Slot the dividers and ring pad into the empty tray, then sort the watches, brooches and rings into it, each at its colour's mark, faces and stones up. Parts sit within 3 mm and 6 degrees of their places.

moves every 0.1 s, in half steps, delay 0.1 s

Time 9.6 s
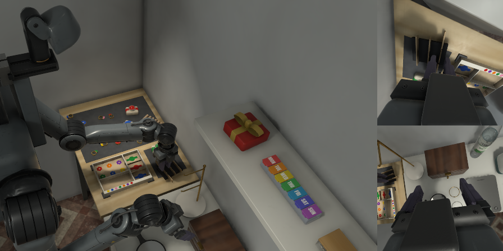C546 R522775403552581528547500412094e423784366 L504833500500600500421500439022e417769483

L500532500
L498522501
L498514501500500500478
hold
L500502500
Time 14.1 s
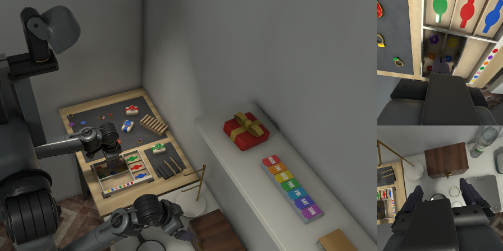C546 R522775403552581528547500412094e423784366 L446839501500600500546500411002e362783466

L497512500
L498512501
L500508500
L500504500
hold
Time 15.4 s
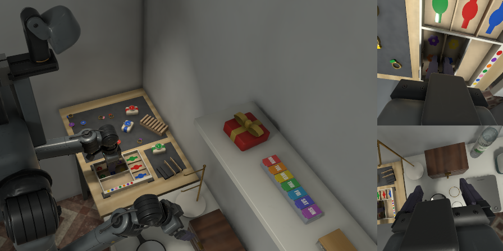C546 R522775403552581528547500412094e423784366 L446841501500600500546500411016e362783466

L500482500
L504472499502504499500
L514464499502510496500
L534462502504522495506
L568470504507540492500
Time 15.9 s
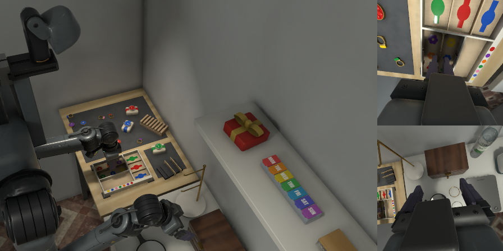C546 R522775403552581528547500412094e423784366 L448835500502600501541500409016e364784467

L598478504510556490500
L621486501508564491500
L631492501509566496500
L634494502507566500500
L631496501505566504500
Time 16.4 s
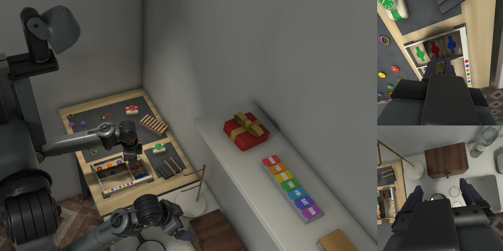C546 R522775403552581527547500412094e423784365 L474830501510599505493506400022e382783474

L630500500503568508500
L620502500500568510500
L597504499498562511500
L570506500497552510500
L540508500496540508500
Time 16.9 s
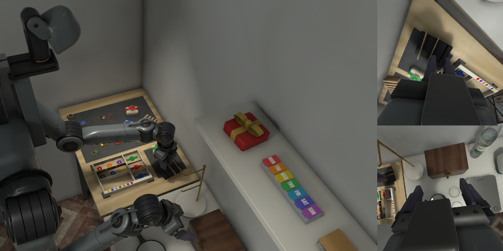C546 R522775403552581527547500412094e423784365 L508830501504600502435505424022e417769484

L519506498496526505500
L506504498500512503500
hold
hold
hold
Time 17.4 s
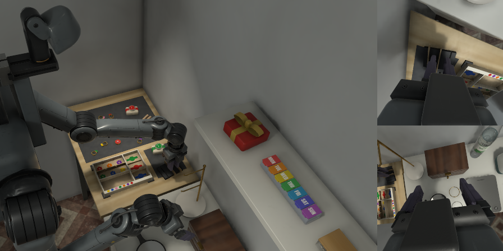C546 R522775403552581527547500412094e423784366 L513832501500600500420500440022e427761487

hold
hold
L501502502
hold
hold
hold
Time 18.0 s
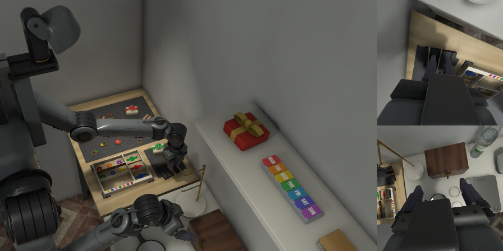C546 R522775403552581528547500412094e423784366 L514832501500600500420500439022e427761487

L500514500
L500526500
L500532500
L500530500
L501522502
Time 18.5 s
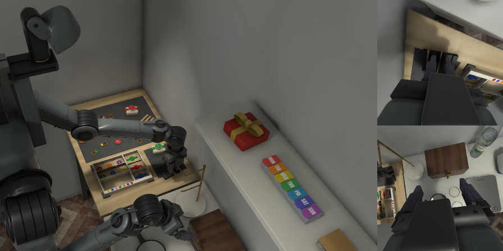C546 R522775403552581528547500412094e423784366 L513838501500600500420500439022e429759488

L501514502499500498478
hold
L499502498500500500500
hold
hold
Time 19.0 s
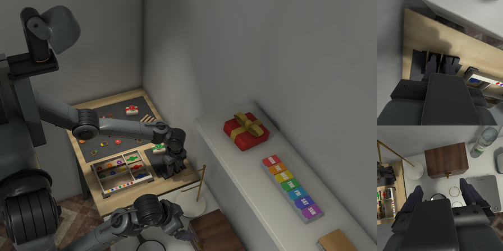C546 R522775403552581528547500412094e423784366 L514840501500600500420500439020e429758488

hold
L500498500
L500490500
L500478500
L493468500
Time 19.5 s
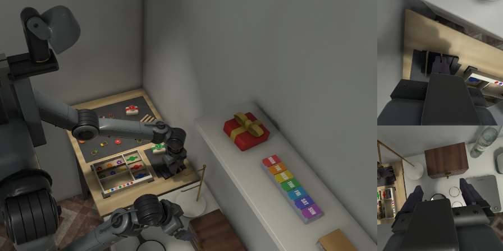C546 R522775403552581528547500412094e423784366 L514838501500600500420500439002e429759488

L480460497500502500500
L451466495500504500500
L420476490498506501500
L390486488500508503500
L374492485501508502500
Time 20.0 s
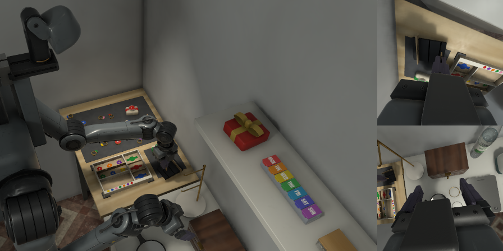C546 R522775403552581528547500412094e423784366 L497829499501600500418500443002e411773480

L366496486500508500500
L365500484498508501500
L368502484500508503500e394526430
L371504485500508503500
L382506486500508503500
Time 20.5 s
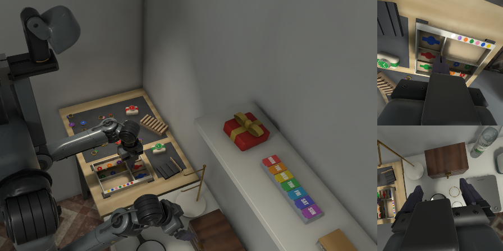C546 R522775403552581528547500412094e423784366 L465829496501600500414501449002e387782465

L400508487500508500500
L428514491500506500500
L455520494498504501500
L479514498
L494506499500502500500
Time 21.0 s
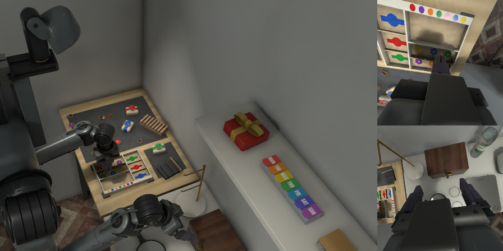C546 R522775403552581528547500412094e423784366 L444832493500600500412500453002e368782453

hold
hold
hold
L501504502504500502500
L501508502509500506500
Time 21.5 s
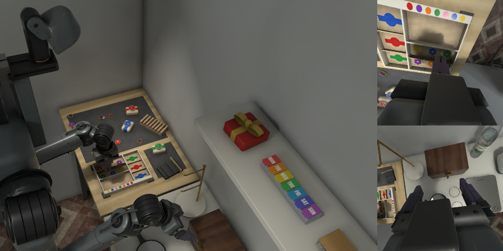C546 R522775403552581528547500412094e423784366 L444833493500600500411500454002e367782453

L500510503512500506500
L498512501508500504500
L497512500
L499510498
L502508496
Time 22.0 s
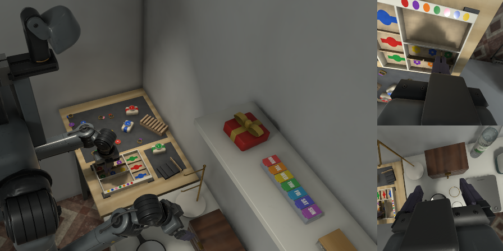C546 R522775403552581528547500412094e423784366 L443836494496600507411500454002e364783462

hold
L503502498
L502502496496500498500
L502504499492500496500
L500506500491500494500
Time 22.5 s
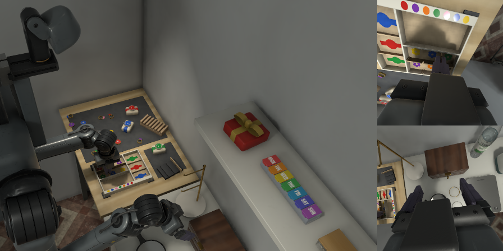C546 R522775403552581528547500412094e423784366 L444837493497600505411500454002e364783462

L498508501494500495500
L498510501496500498500
L498512501
L500510503
L500510503
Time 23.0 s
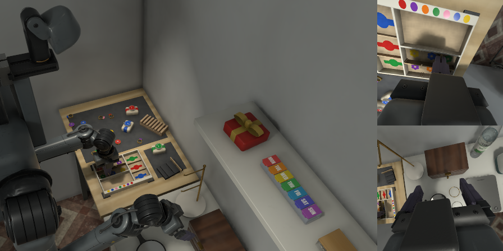C546 R522775403552581528547500412094e423784366 L444839493500600500411500454002e365783459

L500510500
L500508500
hold
hold
L500502500500500500514
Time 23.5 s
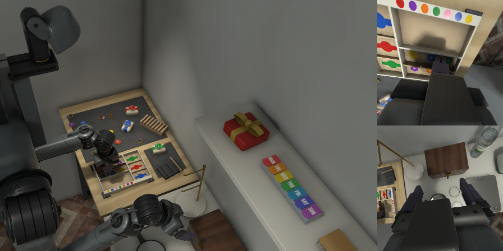C546 R522775403552581528547500412094e423784366 L444841493500600500411500454002e364783460

hold
hold
hold
L500496500
L500486500
L503476500
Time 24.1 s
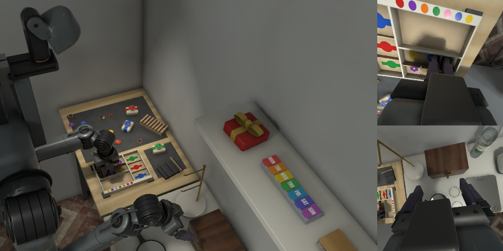C546 R522775403552581528547500412094e423784366 L444841493500600500411500454016e365783459

L511468502
L526462505500498500506
L554470509500496500500
L582480513500494500500
L604488519500494500500
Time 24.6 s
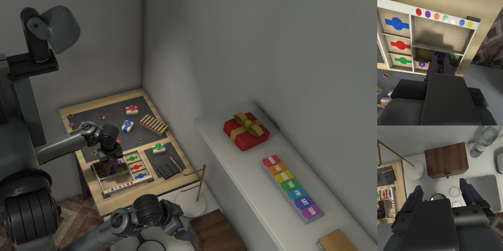C546 R521775403552581527547500412094e423784366 L450833494500600500412500453016e372783457

L618492521500492500500
L623494520500492500500
L624494522502494499500
L624496522500494497500
L623500520499494498500
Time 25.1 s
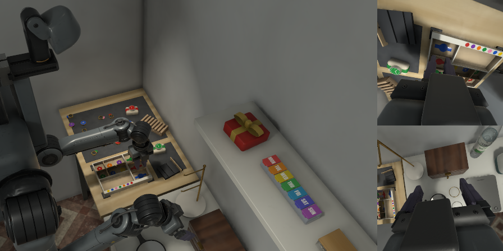C546 R522775403552581527547500412094e423784365 L482831500499600500415499447022e398779474

L622500518499492498500
L617500519500492497500
L598502517502494499500
L571502511500496500500
L546504505499496498500
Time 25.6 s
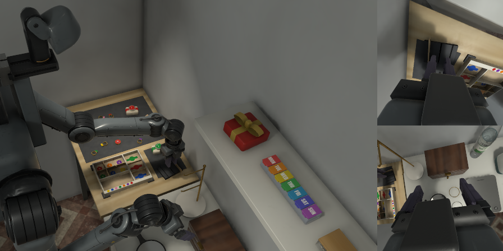C546 R522775403552581527547500412094e423784365 L513831505499600500419499441022e427760488

L527506502500496497500
L511506502
hold
L502500499
hold
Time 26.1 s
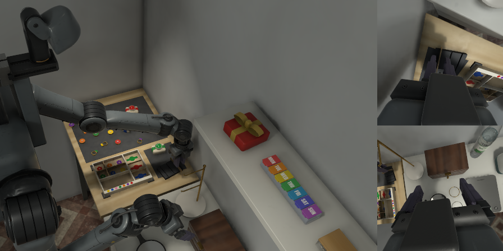C546 R522775403552581528547500412094e423784366 L520832506500600500420500439022e436750490

hold
hold
L500514500
L502528499
L502532499
L503528500
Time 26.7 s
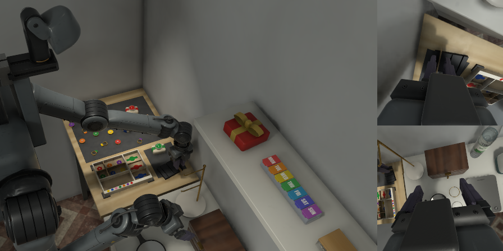C546 R522775403552581528547500412094e423784366 L520837506500600500420500440022e439746490

L501520502e523470488
L500512500500500500478e511490482
L496508498e503500488
hold
hold
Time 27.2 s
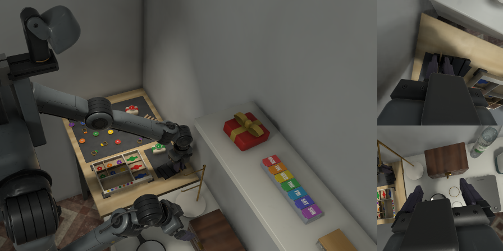C546 R522775403552581527547500412094e423784366 L520840506500600500420500440010e442742487

hold
hold
hold
L501490502
L501480502
L497474500
